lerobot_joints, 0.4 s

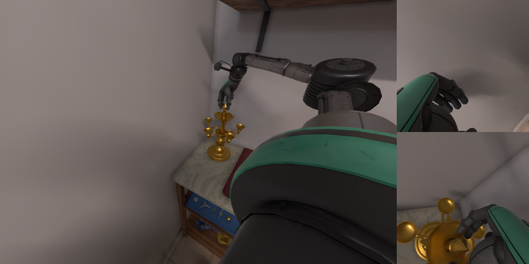R joints -13 105 11 69 106 -74 12, 410 -614 323, -27 23 -94, 84 -43 -35, 45, tips 15 17 124, 24 76 125, 7 77 125, -10 40 66, -22 39 60. L joints -41 12 0 132 3 -54 6, 268 230 -13, -3 4 -100, -100 5 3, 39, tips 15 -20 124, 21 -74 125, 4 -74 126, -12 -75 122, -28 -76 109. Torso joints 378. Base. Head -46 34. Camera 70 -64 604, 57 -59 -57, -72 -70 1
{"right_j1.pos": -13.5, "right_j2.pos": 104.9, "right_j3.pos": 11.3, "right_j4.pos": 69.0, "right_j5.pos": 105.8, "right_j6.pos": -74.5, "right_j7.pos": 11.7, "right_grip.pos": 46, "right_thumb_x.pos": 15.2, "right_thumb_y.pos": 17.0, "right_thumb_z.pos": 124.1, "right_index_x.pos": 23.9, "right_index_y.pos": 76.2, "right_index_z.pos": 125.2, "right_middle_x.pos": 6.6, "right_middle_y.pos": 76.8, "right_middle_z.pos": 125.1, "right_ring_x.pos": -9.9, "right_ring_y.pos": 40.2, "right_ring_z.pos": 65.9, "right_little_x.pos": -21.6, "right_little_y.pos": 39.4, "right_little_z.pos": 59.6, "left_j1.pos": -41.1, "left_j2.pos": 11.9, "left_j3.pos": 0.2, "left_j4.pos": 131.8, "left_j5.pos": 2.9, "left_j6.pos": -54.3, "left_j7.pos": 6.3, "left_grip.pos": 41, "left_thumb_x.pos": 14.8, "left_thumb_y.pos": -19.6, "left_thumb_z.pos": 124.3, "left_index_x.pos": 21.0, "left_index_y.pos": -73.6, "left_index_z.pos": 125.4, "left_middle_x.pos": 4.1, "left_middle_y.pos": -73.6, "left_middle_z.pos": 125.5, "left_ring_x.pos": -12.4, "left_ring_y.pos": -74.6, "left_ring_z.pos": 121.7, "left_little_x.pos": -27.6, "left_little_y.pos": -76.5, "left_little_z.pos": 109.2, "t1.pos": 377.7, "forward.pos": 0.0, "left.pos": 0.0, "turn_left.pos": 0.0, "pan.pos": -45.8, "tilt.pos": 34.1}

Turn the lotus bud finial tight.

{"right_j1.pos": -38.7, "right_j2.pos": 112.4, "right_j3.pos": 27.5, "right_j4.pos": 51.5, "right_j5.pos": 127.9, "right_j6.pos": -82.7, "right_j7.pos": -51.1, "right_grip.pos": 46, "right_thumb_x.pos": 15.4, "right_thumb_y.pos": 16.3, "right_thumb_z.pos": 124.1, "right_index_x.pos": 23.2, "right_index_y.pos": 76.4, "right_index_z.pos": 125.3, "right_middle_x.pos": 6.6, "right_middle_y.pos": 76.8, "right_middle_z.pos": 125.0, "right_ring_x.pos": -9.9, "right_ring_y.pos": 40.1, "right_ring_z.pos": 65.3, "right_little_x.pos": -21.4, "right_little_y.pos": 39.4, "right_little_z.pos": 59.7, "left_j1.pos": -41.1, "left_j2.pos": 11.8, "left_j3.pos": 0.2, "left_j4.pos": 131.8, "left_j5.pos": 2.9, "left_j6.pos": -54.4, "left_j7.pos": 6.3, "left_grip.pos": 41, "left_thumb_x.pos": 14.8, "left_thumb_y.pos": -19.3, "left_thumb_z.pos": 124.5, "left_index_x.pos": 20.9, "left_index_y.pos": -73.8, "left_index_z.pos": 125.5, "left_middle_x.pos": 4.1, "left_middle_y.pos": -73.7, "left_middle_z.pos": 125.2, "left_ring_x.pos": -12.5, "left_ring_y.pos": -75.0, "left_ring_z.pos": 121.7, "left_little_x.pos": -27.5, "left_little_y.pos": -76.6, "left_little_z.pos": 109.1, "t1.pos": 377.8, "forward.pos": -0.1, "left.pos": -0.1, "turn_left.pos": 0.0, "pan.pos": -45.7, "tilt.pos": 34.1}
